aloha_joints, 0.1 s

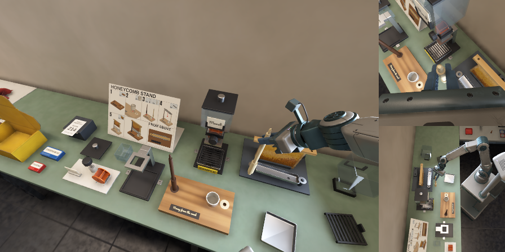R joints -8 17 37 115 41 34 92, 369 415 1153, -7 64 -77, 99 15 3, 13. Torso joints 606. Base. Head 60 47. Camera -36 219 1617, 35 59 -73, 86 -51 0
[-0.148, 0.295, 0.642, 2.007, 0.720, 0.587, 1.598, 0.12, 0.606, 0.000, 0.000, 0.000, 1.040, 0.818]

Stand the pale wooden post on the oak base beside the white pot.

[-0.102, 0.251, 0.721, 2.150, 0.830, 0.560, 1.439, 0.00, 0.606, 0.000, 0.000, 0.000, 1.039, 0.818]
